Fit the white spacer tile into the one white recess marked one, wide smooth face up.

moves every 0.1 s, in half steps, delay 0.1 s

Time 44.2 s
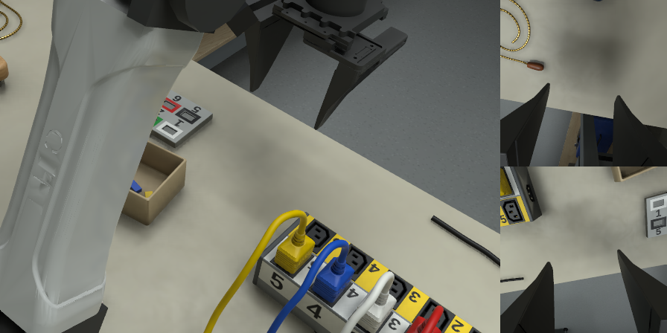C545 R522591365498600500420499560075 L405593453501600499420501560075

hold
R490498501501500499500
R470494504504500496500
R446496502503484494500
R418500495500462492500
R402500496495424489500
R401502498492382486500
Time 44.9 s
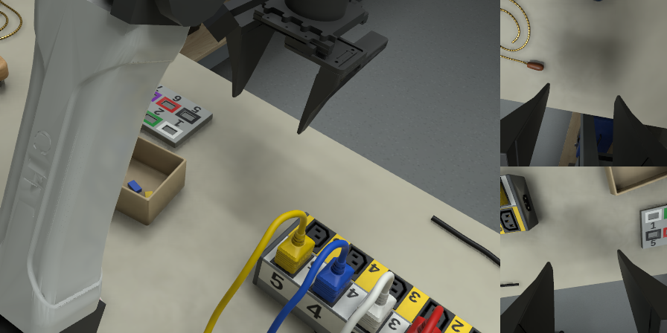C545 R513593364498600498415500552075 L405593453501600499420501560075

R404510501486348486500
R409520504483322485500
R411530508482308484500
R409540509482300484500
R412546504482312487500
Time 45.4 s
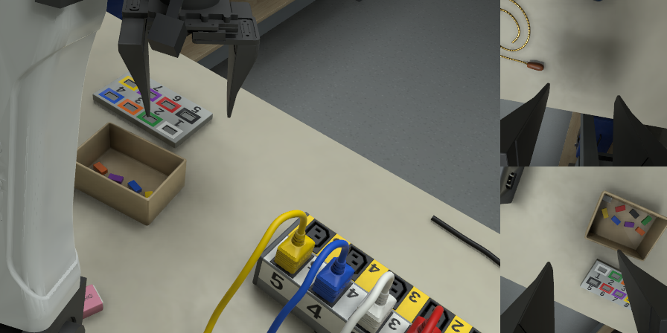C545 R494597364507599490405504470075 L405593453501600499420501560075

R418548493482334490500
R438540490486372491500
R465526495493414493500
hold
hold
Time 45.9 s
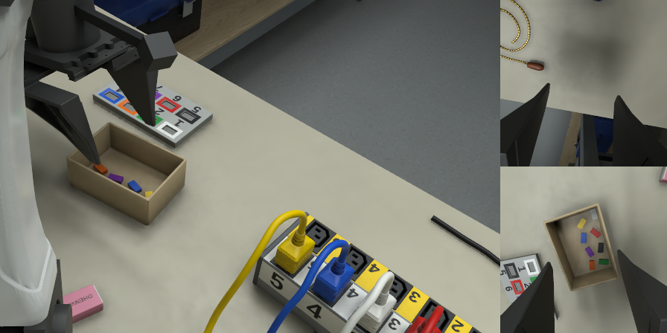C545 R481605361517598488448498415075 L405593453501600499420501560075

R508496511509486497460
R511500506513490507460
R517506498517492520460
R526518495523488533460
R534530492530484540472
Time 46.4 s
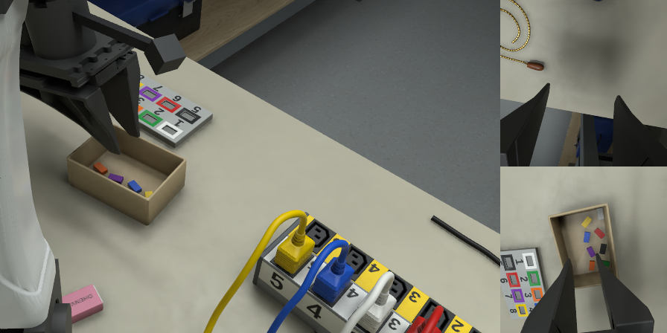C545 R483605361515599493453500412007 L405593453501600499420501560075

R536542491530484540500
R530554488526486533500
R517556486514490526500
R507552485502494517500
R500538492498496510500
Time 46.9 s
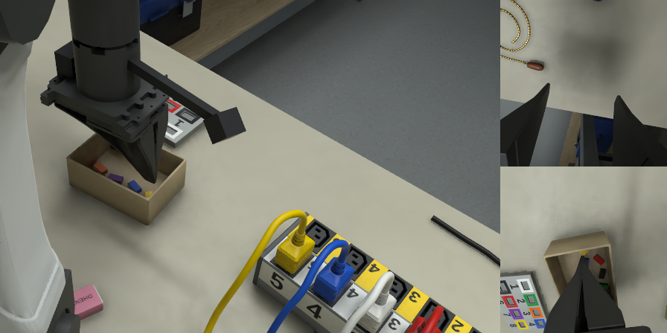C545 R489613355499600501455500411000 L405593453501600499420501560075

hold
R497518497
hold
R497514494497500503500
R493512490494500506500
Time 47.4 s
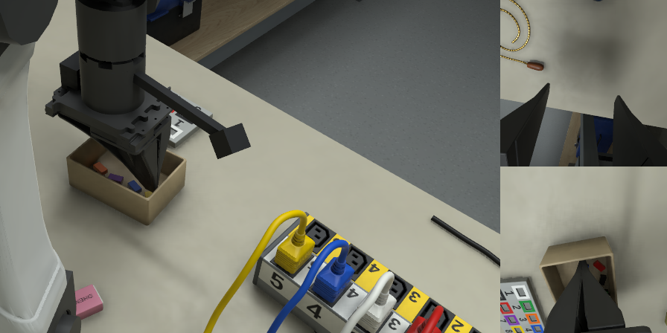C545 R489615356497600501455500410000 L405593453501600499420501560075

R492510489491502505500
R492514494
R493520501494502506500
R494520503
R496518504497502503500
hold
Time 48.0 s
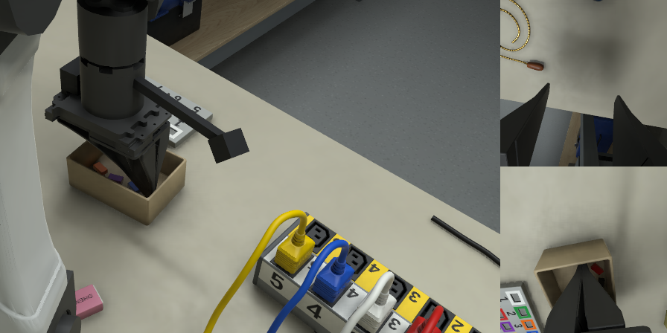C545 R489616355496600498455497411000 L405593453501600499420501560075

hold
R504508513501500501500
R509506521504500499500
R513504531509500497500
R516502540511498497500
R520502547514500497500
R522502551517500498500
R520502547
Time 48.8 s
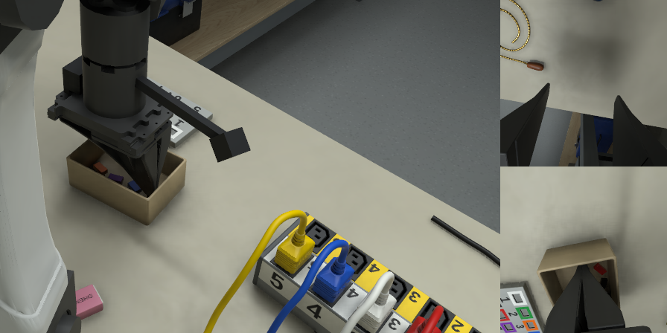C545 R490616357497600500455499411000 L405593453501600499420501560075

R518502541
R512502533
hold
hold
hold
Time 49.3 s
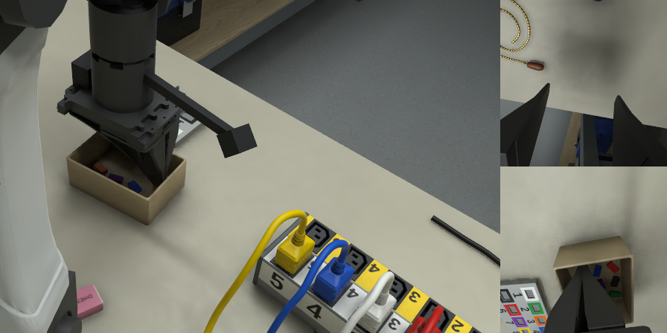C545 R491616359497600503455502411000 L405593453501600499420501560075

R503490509504500499500
R499478496
R493478490497504503500
R488478484490506507500
R488478476484508510500
R488476473480510511510
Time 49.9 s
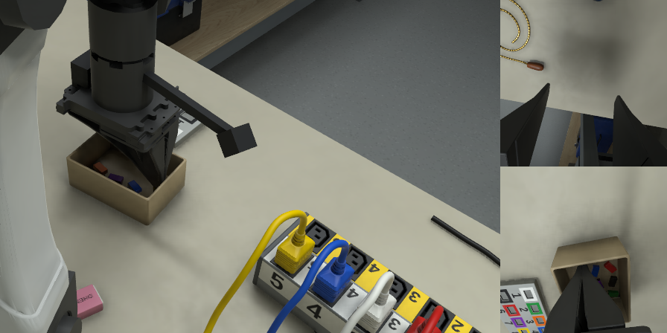C545 R490615357496600500454498411000 L405593453501600499420501560075

R487482469479512512508
R484492463474512514500
R484502460474510514500
R485508464476510512500
R489508474481508510500
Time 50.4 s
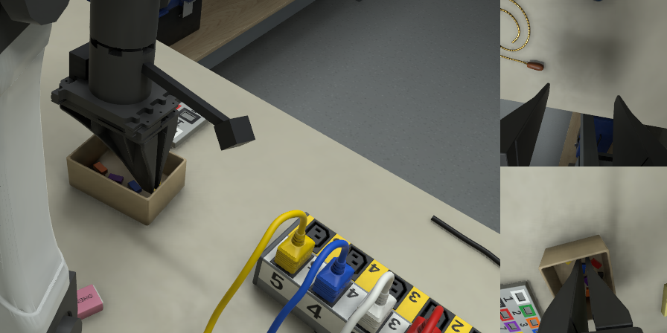C545 R489614353491599491451488413006 L405593453501600499420501560075

R493506487
hold
hold
hold
R504504493492502500500
R507510485486498497500
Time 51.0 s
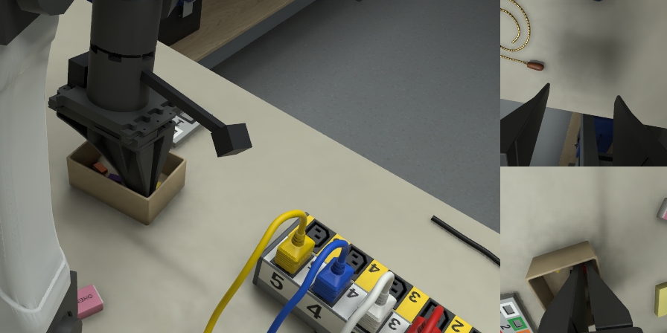C545 R488615351490598486451482415006 L405593453501600499420501560075

R510516487487498495500
R510520496
R510520502
R508518503
hold
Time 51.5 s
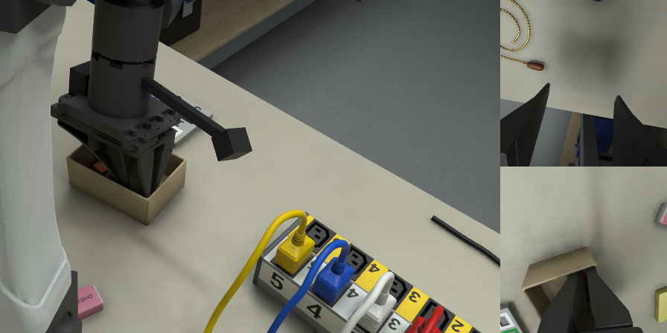C545 R488617350490598481451478416006 L405593453501600499420501560075

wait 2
R504510513500502497500
R504510521503506497500
R506508530506512497500
R510508540510516496500
R512508547514518495500
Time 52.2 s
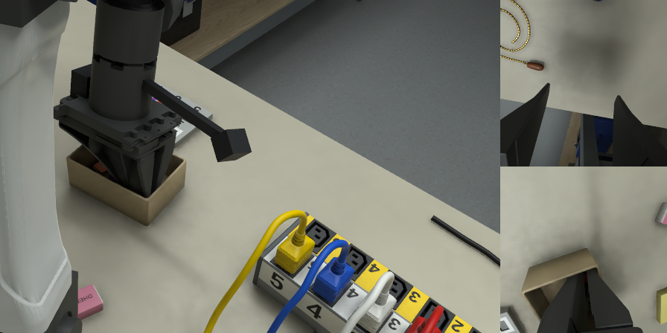C545 R488617350490598480449478417006 L405593453501600499420501560075

R512508550517518495500
R512508547
hold
hold
hold
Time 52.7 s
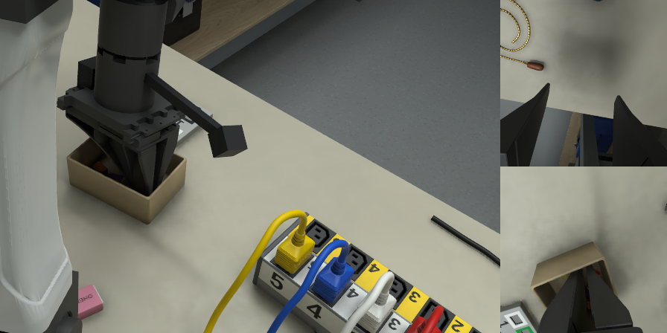C545 R489617353491598484444482419006 L405593453501600499420501560075

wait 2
R507510524507502499500
R505510523504500499500
R505510526
R506508530507500499500
R506508533
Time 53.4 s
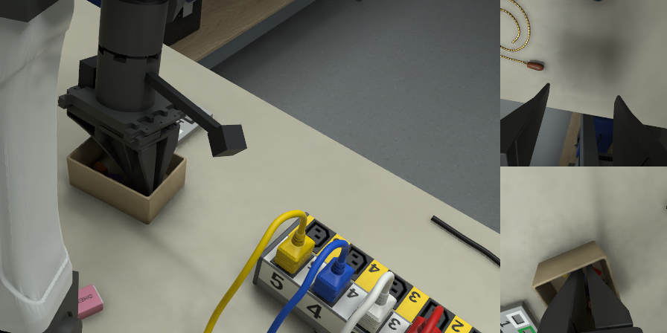C545 R489617354491598484443482420006 L405593453501600499420501560075

hold
hold
hold
hold
hold
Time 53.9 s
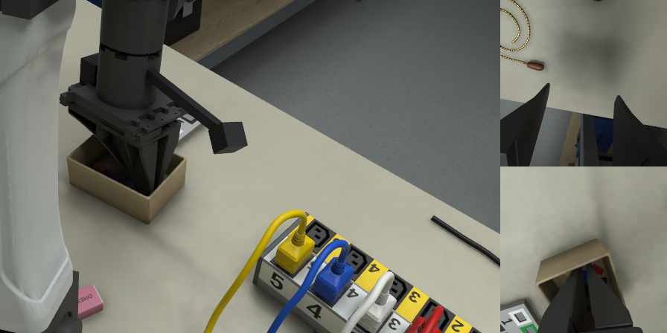C545 R489617354491598485443482419006 L405593453501600499420501560075

R504490513
R503474506510500496500
R504474507513496490500
R504476510519492482512
R503478511523488475500
R497488508522486471500
R491494503516486476500
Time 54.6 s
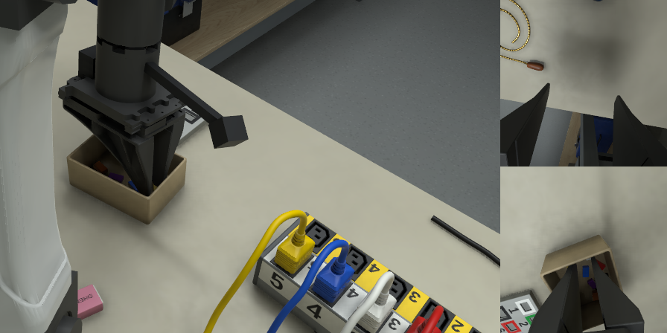C545 R488614355497600491446491416018 L405593453501600499420501560075

R491498503513490482500
R496496504510494487500
R500496503
hold
hold
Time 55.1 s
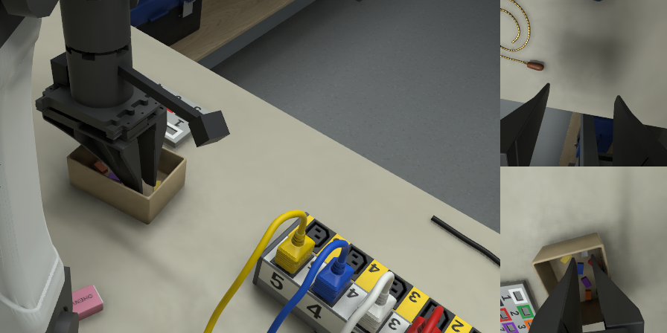C545 R487614355503600495450497413018 L405593453501600499420501560075

R507502493500508492497
R512506489495518489500
R513510485492520489500
R512512486492520489500
R510516490
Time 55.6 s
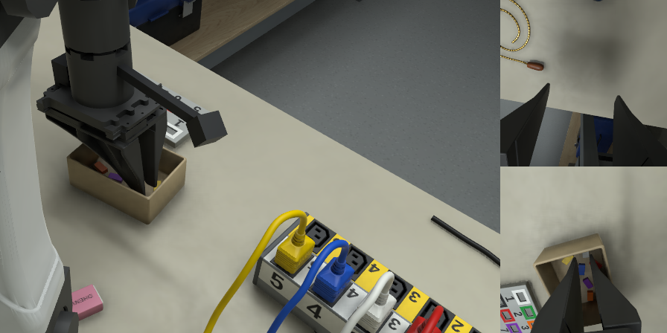C545 R488614354506600494445498416015 L405593453501600499420501560075

R507516499493508493500
R506516503
R504516504
R504514507
R504512507497500497500
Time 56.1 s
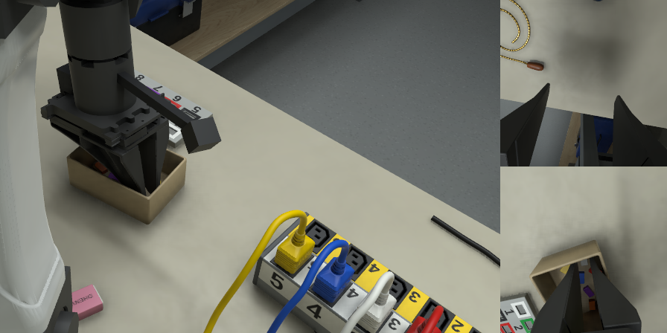C545 R488616354507599490443496418015 L405593453501600499420501560075

hold
hold
hold
R503504506
R503502506
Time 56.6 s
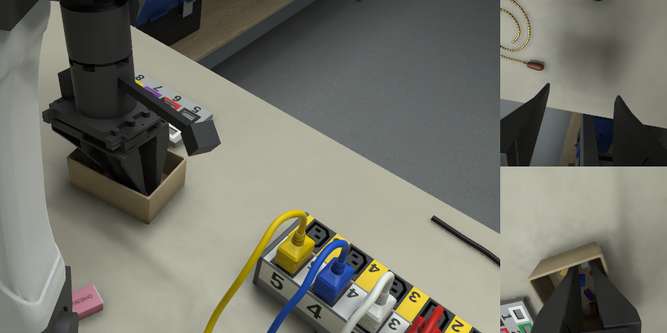C545 R488617353507599489443495418015 L405593453501600499420501560075

R501496507504500499500
R500488506506500500500
R500486503
R500486500503500500500
R500486497
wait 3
R500494500501498499492
R500498503
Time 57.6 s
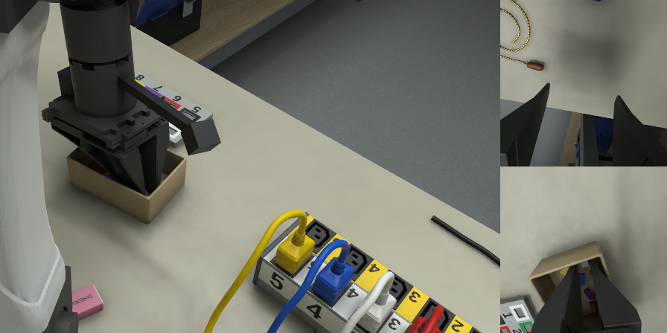C545 R488617353507599489442496418015 L405593453501600499420501560075

hold
R501498501500500500500
hold
R501498501500500500497
hold
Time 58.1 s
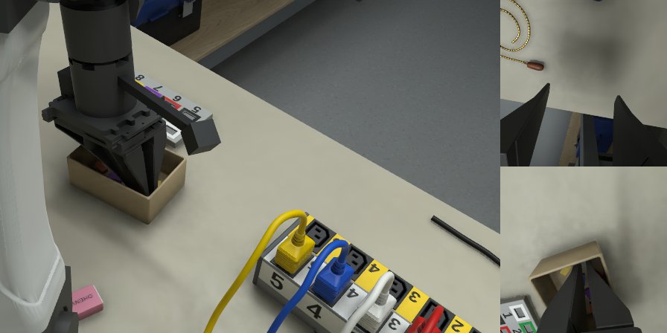C545 R488617353507599489442496418007 L405593453501600499420501560075

hold
R500480500
R500464500
R496444498
R492426500500500500500
R493416510
R495416518504500499500
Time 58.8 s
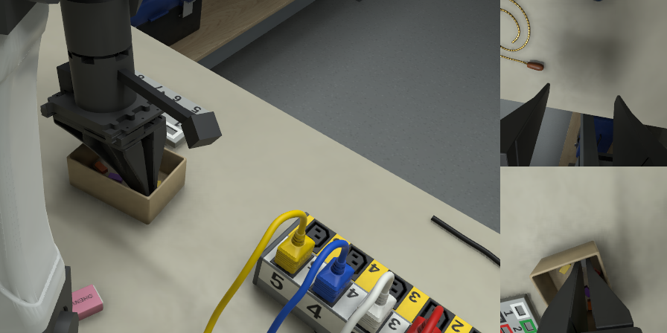C545 R488613353507599488443495418007 L405593453501600499420501560075

R503436538500498500500
R513460560496498501500
R515482585496498504500
R516508606497496506500
R516532618500496506500
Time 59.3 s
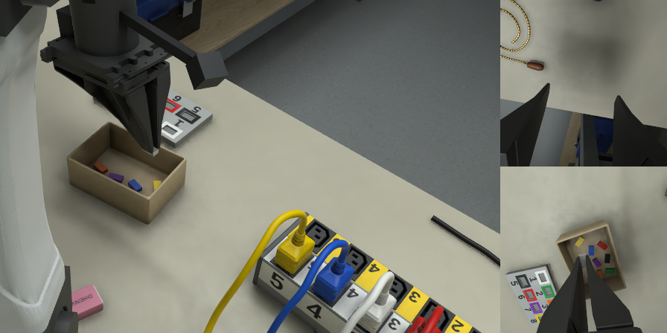C545 R489603362507599491443497418007 L405593453501600499420501560075

R517546619504498504500
R516552606507498504500
R512556588
R509556550501500504500
R504548518496500504500
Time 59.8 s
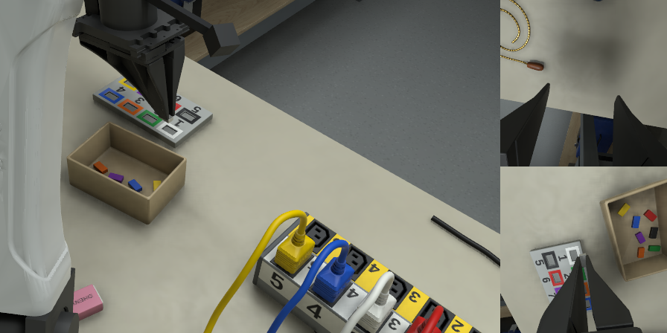C545 R492611380506599492444497417007 L405593453501600499420501560075

R503536503
R501524499
R501518499497500503500
hold
R503516497496500501500
R507516502497500497500
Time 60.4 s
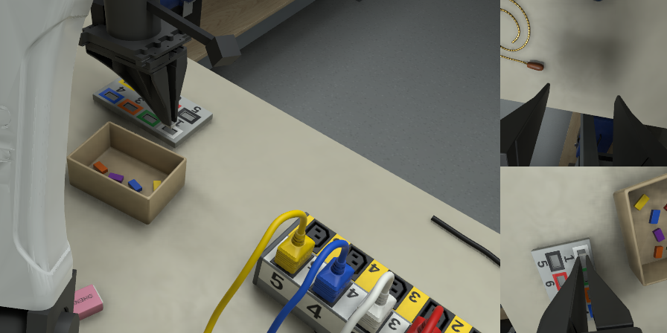C545 R492613381506599491444496417007 L405593453501600499420501560075

R511518509499500493500
R511524506496500493500
R513530502493500493500
R510532499
R509528497493500496500
R506522492492500497500
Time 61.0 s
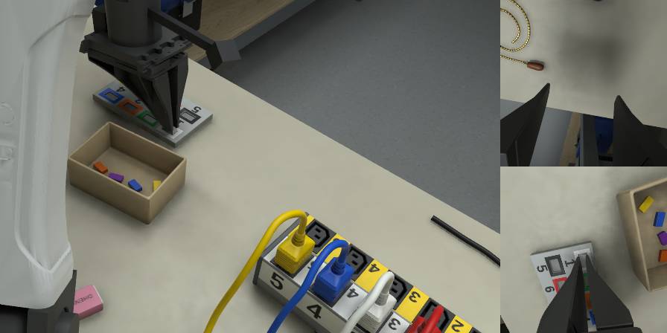C545 R492616381508599490444496417007 L405593453501600499420501560075

R505520487490500498500
R500524494493500501500
R496528504498500504500
R494528508
hold
hold
R496508510503502503500
R497488511508502503500
R497484511
R496486510
R496504507503500503500
R493520504500500503500
R493524504498502504500
hold
R494524503
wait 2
R496512501499500501510
R499498499500500500500
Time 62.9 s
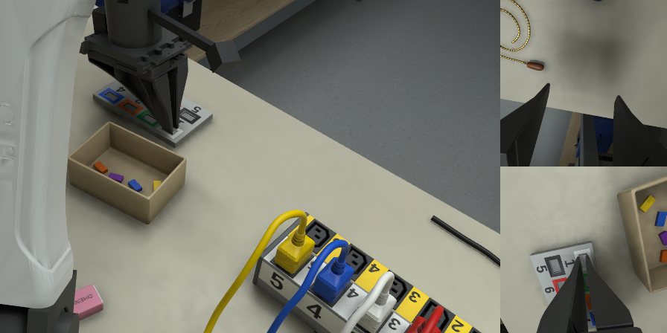C545 R492616381507599490444495417007 L405593453501600499420501560075

R500474497
R502450493500500500528
R505426487499500499500
R510404490501500499500
R511388492
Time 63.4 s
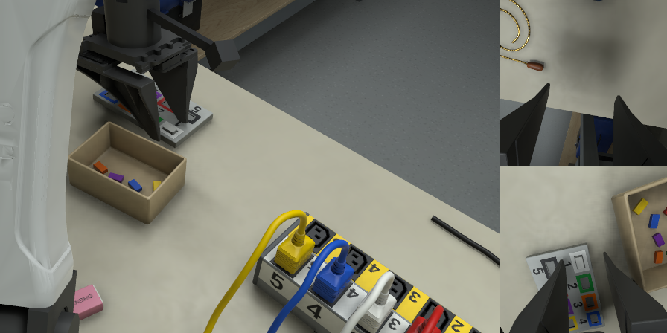C545 R492613379507599487444493418045 L405593453501600499420501560075

R513386493
R513404496507500499500
R513428499507500499500
R513450499
hold
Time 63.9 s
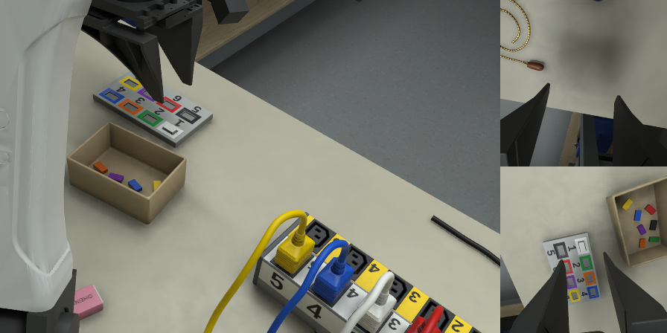C545 R493600380507599490443496418045 L405593453501600499420501560075

hold
hold
hold
hold
hold
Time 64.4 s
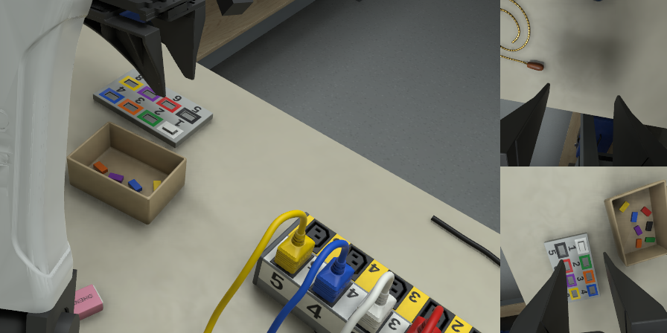C545 R493600380507599489444495418045 L405593453501600499420501560075

hold
hold
hold
hold
hold
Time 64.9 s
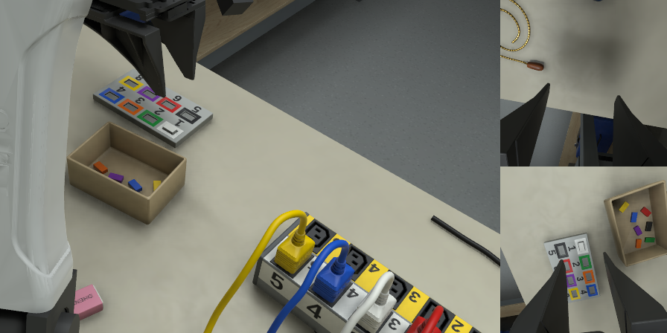C545 R493599379507599489444495418045 L405593453501600499420501560075

done
